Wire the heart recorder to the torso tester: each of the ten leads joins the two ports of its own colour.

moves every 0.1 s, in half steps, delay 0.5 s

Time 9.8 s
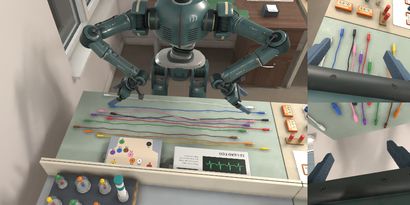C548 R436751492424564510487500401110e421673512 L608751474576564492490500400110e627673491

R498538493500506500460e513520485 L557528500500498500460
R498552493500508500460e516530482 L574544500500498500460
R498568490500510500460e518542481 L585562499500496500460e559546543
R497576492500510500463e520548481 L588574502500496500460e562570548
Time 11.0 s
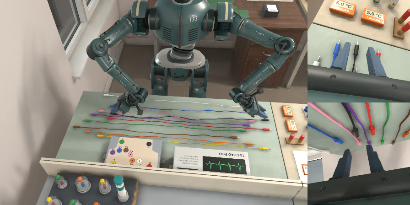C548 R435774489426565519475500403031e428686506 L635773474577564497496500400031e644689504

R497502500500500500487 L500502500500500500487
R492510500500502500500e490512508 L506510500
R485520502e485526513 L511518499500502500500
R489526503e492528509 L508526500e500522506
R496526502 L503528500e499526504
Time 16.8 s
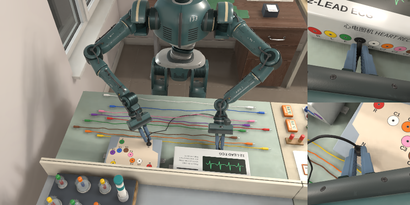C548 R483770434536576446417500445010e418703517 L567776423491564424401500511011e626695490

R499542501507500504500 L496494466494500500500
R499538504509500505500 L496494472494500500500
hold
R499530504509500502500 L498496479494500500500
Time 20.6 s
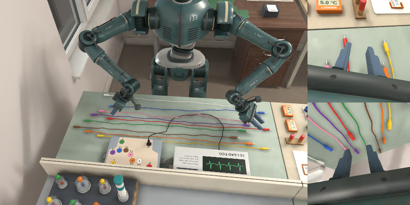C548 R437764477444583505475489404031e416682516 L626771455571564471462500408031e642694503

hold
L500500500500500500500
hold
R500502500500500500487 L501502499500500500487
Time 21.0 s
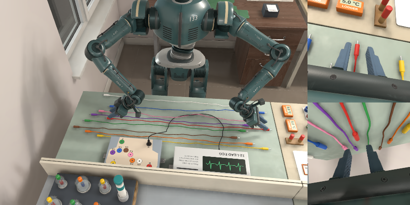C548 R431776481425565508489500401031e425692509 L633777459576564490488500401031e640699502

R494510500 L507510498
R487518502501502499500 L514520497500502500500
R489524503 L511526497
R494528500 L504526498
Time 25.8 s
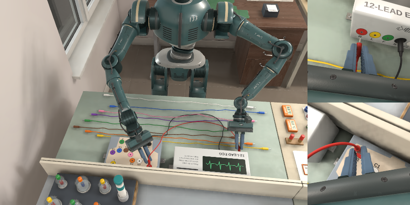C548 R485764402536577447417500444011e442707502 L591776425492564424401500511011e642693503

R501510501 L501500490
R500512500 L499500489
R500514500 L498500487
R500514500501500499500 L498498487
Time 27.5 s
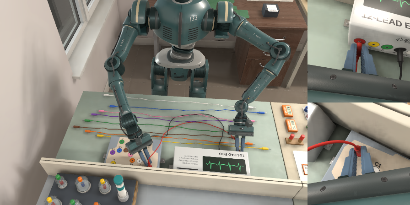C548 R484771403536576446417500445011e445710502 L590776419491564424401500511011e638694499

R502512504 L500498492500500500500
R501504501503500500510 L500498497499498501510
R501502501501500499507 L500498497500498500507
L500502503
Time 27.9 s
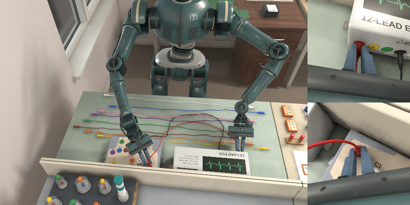C548 R484772403536576446417500444011e447711502 L590776418491563423401500512011e637695499

hold
hold
R500498500
hold
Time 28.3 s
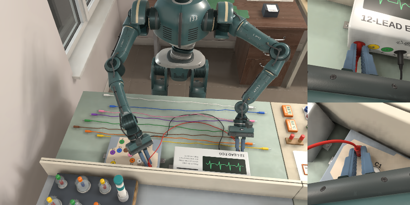C548 R484772403536576446417500445014e445711502 L590776417491563423401500511016e638694499

hold
hold
R497484503 L502494507
R495464509e469476501 L502486515
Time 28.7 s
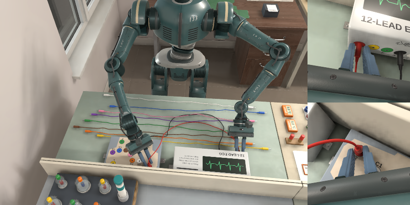C548 R485772403536576446417501445018e445711502 L590776418492564423401500511018e638694499

R489440517e451460506 L507476531500496500500e521482516
R484424529501498501500 L512472543500490500500e525482523
R474410546506496508500 L517472556500482500500e527488527
R463410567511492518500 L524478565500472500500e527490527
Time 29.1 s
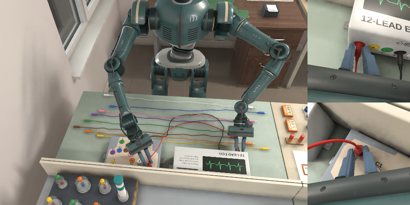C548 R485771403536576446417501445018e444711503 L590776418492564423401500511018e638694499

R454420586515488525500 L529482572500466500500
R449436600518486527500 L530484574500464500500
R443454610521484530500 L530488574500462500500
R440470616521484533513e446456551 L532492572500462500513
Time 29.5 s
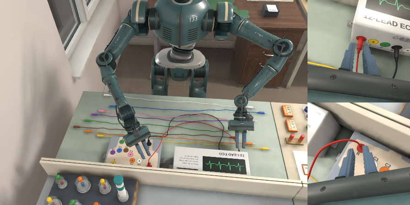C548 R482759407536577447417500444018e435704504 L592771425495564423400500506018e642691502

R437484619523484534500e450462552 L530496571500462500500
R436494623524482536500e457470550 L530500571500462500500
R436506623524482536500e463478550 L529502570500462500500
R437512622524482536500e465484550 L530502568500462500500
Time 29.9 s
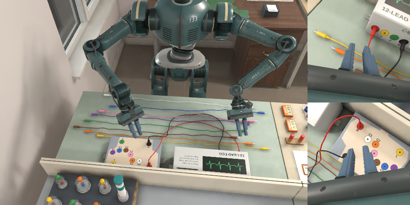C548 R473743426525587458423492437018e421692512 L598767440514564424402500482018e647690508

R436520623524482536500e468492550 L530504568500462500500e500508497
R436526620524482536500e472496548 L528506567500462500500e499522501
R436532620524482539500 L527508565500460500500e497524500
R439534617524482539500 L527508565501460499500
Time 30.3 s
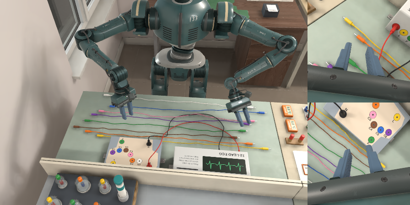C548 R458740454504597476435484426031e409683525 L605766457536564432412500453031e648692510

R439540615526482537500 L524510563500462500500
R440546613526482537500 L524514563500462500500
R440552610524482539500 L525514561500462500500
R444556606523482537500 L522516558501462499500
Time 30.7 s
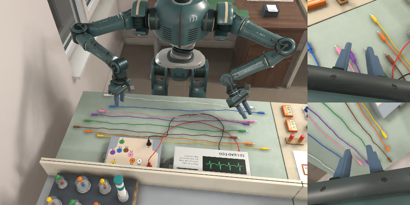C548 R447744476484598489447482417031e404681533 L611767469551564442425499433031e648694510

R446562600526482537500 L521520554500462500500
R450568593526482537500 L518524549500464500500
R461570575523484534500e513538474 L515526540500466500500
R470566557518486530500e518538462 L511524532500470500500
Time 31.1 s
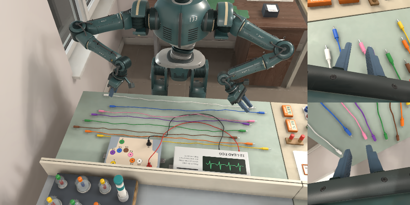C548 R435753500459591501463485408031e399684542 L616769482565564459447499415031e647699510

R480556533512490522500e521532459 L507522520501478501500
R489542517508492515500e520530467 L505518510501486501500
R497524506505496507500 L502510504500492500500
hold
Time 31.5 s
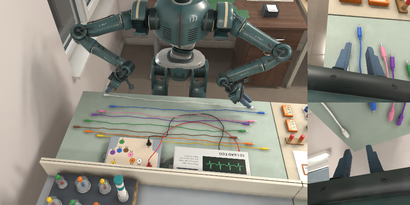C548 R424766520436576509479494403031e399690545 L620773493573564477471500404031e647703511

hold
hold
R492510500500502500487 L508508497500502500487
R486520501 L517516496
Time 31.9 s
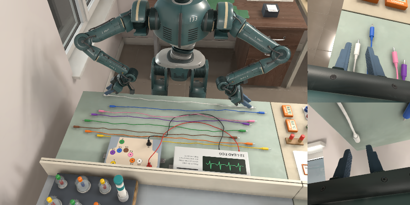C548 R420777526424564510486499401031e402697538 L622778497576564489485500401031e646706511

R489526501500502500500 L514524499e500498500
R497526500500502500500 L506526500
R500522500 L499522499
R500514500 L499514499
hold
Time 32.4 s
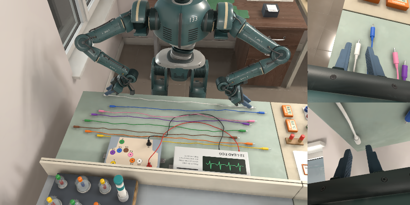C548 R420778526424564511486500401024e403698537 L622778497576564489486500401026e646706511

L500504500
R500502500501500499482 L500504500501500501482
hold
hold
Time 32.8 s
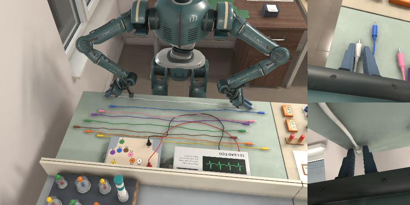C548 R418783526424564512484500401018e404701536 L624783497576564489485500401017e645707511

hold
hold
hold
R504486501 L497492503
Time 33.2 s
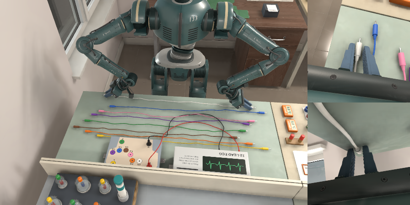C548 R418784526424564512484500401015e404701536 L624783496576564488485499401016e645707511

R511466497 L489480501
R520440481499500499500 L474464487500506500500
R527426465496502496500 L461458475500516500500
R538420440489508485500 L446460459500528500500
R547422419485514475500 L437466445500540500500
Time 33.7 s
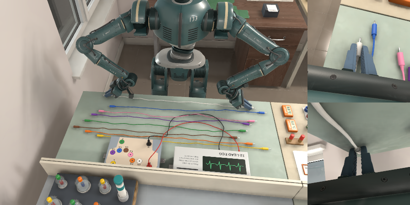C548 R418784526424564512484500401011e404701536 L624783496576564488485499401011e645707511

R554432400480516468500 L432474438500546500500
R556446391479516464500 L433482436500546500500
R557456384476518461500e512470475 L435488435500546500500e464486462
R558464377474520460500e514472470 L433490434500546500500
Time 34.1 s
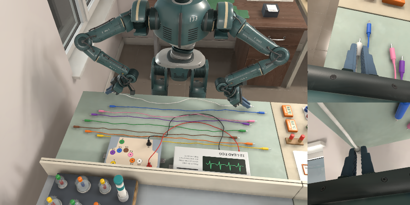C548 R422773523426566511484499401011e403696537 L619777494575565485480500402011e644706509

R558472374473520459500 L433494434500546500500
R559478373473518459500 L433498434500546500500
R558484371471520457500 L436498433500546500500
R556490370471520457500 L438502432500546500500
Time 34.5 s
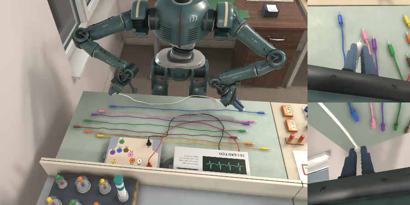C548 R433758503443581509472491404011e403689534 L606771482567565463452500412011e637705501

R556496367471520455500 L438504432500546500500
R558500366470520456500e530520465 L438506432499546501500
R556508367470522456500e532526465 L438506432501546501500
R555516369471522455500e539532460 L440508429501546501500
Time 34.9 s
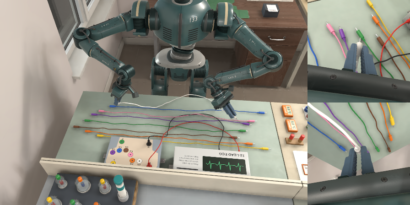C548 R446751474473596497454484413011e408686526 L590770467549564441423500436011e629701494

R555528369470522453500 L442512428500546500500
R552534372468522455500 L444512427499546501500
R545548395473520459500 L453514433501542501500e487486491
R535556418477518466500 L463514439501534501500e487488491
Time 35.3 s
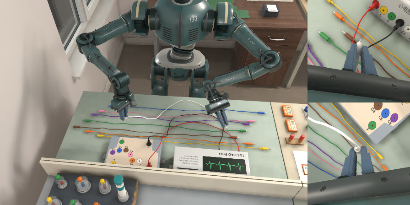C548 R457750450499598481438485423011e413688520 L578771454530564429408500461011e627699491

R522554447485512478500 L477512452500522500500e484496491
R512548473491506489500 L487510467499512501500
R505530491 L494504483
hold
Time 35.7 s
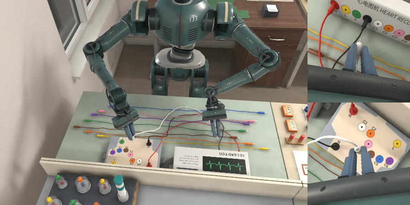C548 R469754420528586457422494438011e424700511 L564774438503564423400500497011e623695489

hold
hold
hold
R499510501499500499500 L503502494
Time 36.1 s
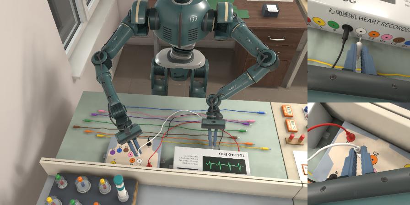C548 R473764410536577447417500444011e430708509 L560776429491564424401500511011e621695487

R497516503 L504502487
R497516503 L502502486
R500510500 L500500492
R500510500 L500500492
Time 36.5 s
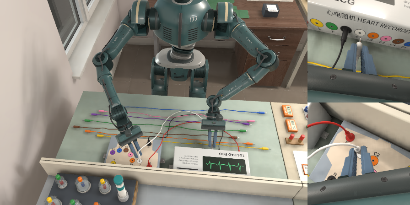C548 R473765410536577447417500444011e430708509 L560776429491564424401500511011e621695487

R500512500 L499500489
R500514500 L498500487
R500514500 L498500487
R499516501503500500500 L499500486499502499500
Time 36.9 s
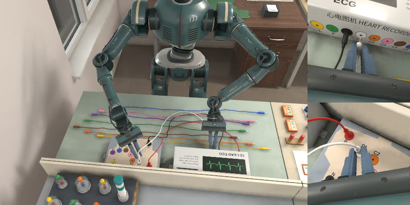C548 R473767410536576446417500444011e430709509 L560776427491564424401500511011e621695487

R499518501 L499500489
L500500492
hold
hold
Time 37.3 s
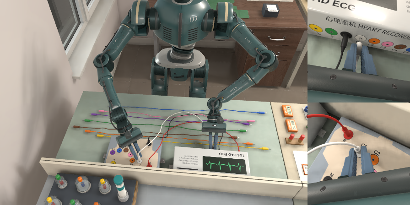C548 R473769410536576446417500444011e431711509 L560776425491564424401500511010e620695487

R499520501503500503500 L498498487499498501500
R500530503504500504500 L498498479497498500500
R500540503507500504500 L499496472494500500500
R500550503509500505500 L498496466
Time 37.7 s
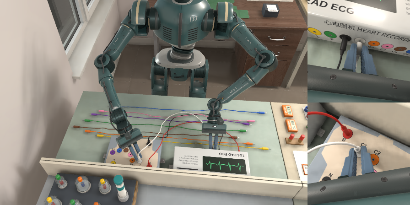C548 R473770410537576446417501444011e432711509 L560776423491564424401500512010e620695487

R499548504 L497496470
hold
R499532504507498501500 L499496477
R500524503506498500500 L499498486497500500500
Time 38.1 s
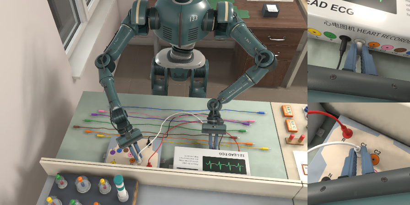C548 R473771410536576446417500445011e432711509 L560776423492564424401500511010e619695486

R500514503504500501500 L500498492
R500506503501500501510 L500500497500500500510
R499504501501500501507 L500500497500500500507
R501500499 L500500500
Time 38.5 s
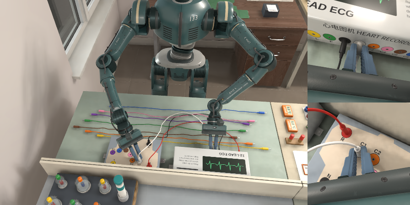C548 R473772410536576446417499445011e433712509 L560777422491564424401500512011e618695486

hold
hold
hold
hold
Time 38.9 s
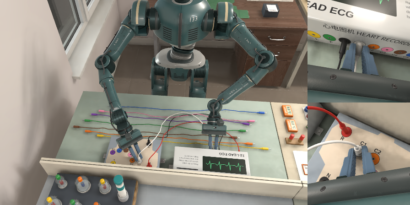C548 R473773410536576446417500444018e432712509 L560776421491564424401500511018e619695486

hold
hold
R496484504e487486502 L503490508
R492464509e476476505 L508478515500498500500
R484442518501498501500e464466510 L518464522500488500500
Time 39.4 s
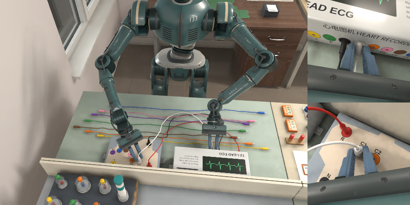C548 R473772410536576446417500444018e432712509 L560776422491564424401500511018e619695486

R473430527505496507500 L531460526500476500500
R452422543512490519500 L545464528500462500500
R435424557520484532500 L555472523500454500500
R418442566525480541500 L560482520500450500500e499494499
R412466569529478545513 L560488517500448500513
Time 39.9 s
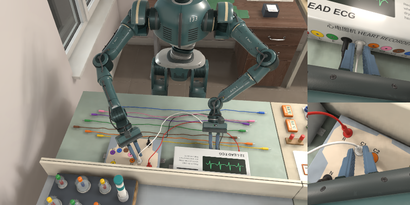C548 R472767411536576446417500444018e430710510 L561773424492564424401500510018e621693487

R408488568531476550500 L559494516500448500500
R408502568531476550500 L559500513500448500500
R408514565531476550500e492472506 L559504513500450500500
R409522564531476550500 L557504512500450500500
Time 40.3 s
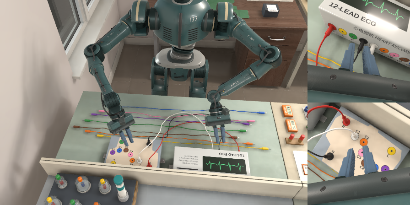C548 R462752421527586457422493437018e420699514 L571766429513564424402500483018e624691488

R412530561531476550500 L556510513500450500500
R415536558531476550500 L553514513500450500500
R416542553529476548500 L551516512500450500500
R419548550529476548500 L550516511500450500500
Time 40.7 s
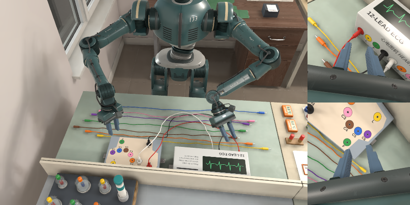C548 R443750435500598478438483423031e416690516 L583765432540564434415500448031e623691488

R423556549529476548500e511512488 L547522511500450500500
R431558543529478548500e518520484 L542526511500450500500
R442558534526478543500 L534528510500454500500
R459558525521482536500 L524528506500462500500e476518494
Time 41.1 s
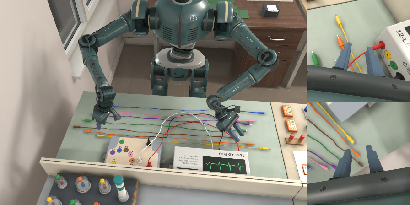C548 R425756447468595496459483410031e415688517 L595767434560564453439500421031e621695487

R475552515515486528500 L514526505500472500500
R488540508511492518500 L507520504500482500500
R494520503505496510500 L503512503500490500500
R499506501502498504500
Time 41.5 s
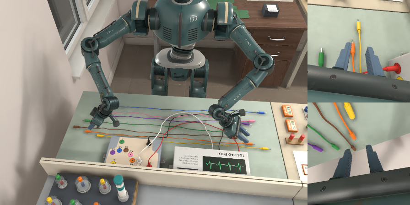C548 R409767457438578507479492402031e417691516 L604772436573564478471500404031e618700487

R500500500
hold
R500502500500500500487 L500502500500502500487
R493510502500502500500 L506510500
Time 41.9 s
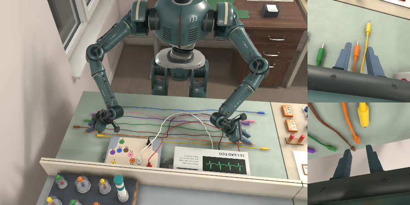C548 R404777460424565508489500401031e421698512 L607777437576564492489500401031e613704486

R483520504 L511520499500502500500
R487528502 L510526498
R494528500 L503528500
R500520500 L500522500
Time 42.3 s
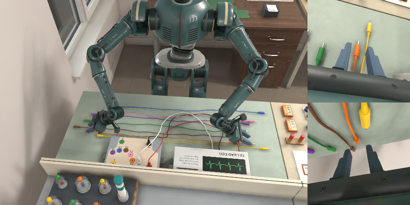C548 R404777460424564508489500401031e422699512 L607777438576564492490500401030e613704486

R500512500 L500512500
hold
L500502500
hold
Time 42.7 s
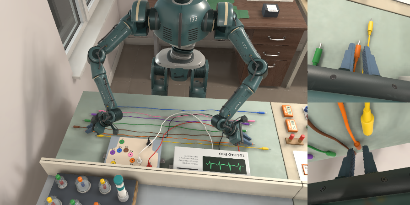C548 R402782460424564509488500401018e423701512 L609782437576564492489500401018e613706486

R500506500501500499483 L500500500500500500482
hold
hold
hold
hold
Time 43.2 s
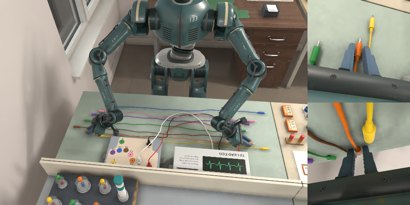C548 R402783460423564509488500401017e424703512 L609784437576564491489500401018e612708486

hold
R504490504 L494488500
R511470502 L489472501500502500500
R521442492498502496500 L475454504500508500500
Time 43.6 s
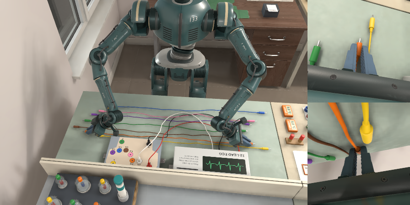C548 R402783460423564509489500401010e424703511 L609784437576564491489500401010e612708486

R533428484494504492500e491454495 L462446506500518500500
R551422471486512479500 L446448505500532500500
R568424459480518466500 L439458504500544500500
R577434448475522456500 L436470504501550499500
R580450445472522453500 L435480503500552500500e501476496
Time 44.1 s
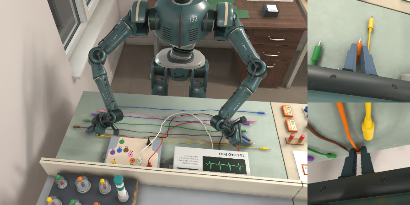C548 R403781460424564509489500401010e423701512 L608781437576564491488500401010e612706486

R577466443471524452500 L435488500500552500500
R575476441471524452500 L435494500500552500500
R575484441471524452500 L435498500500552500500
R575490441470522453500 L438502500500552500500
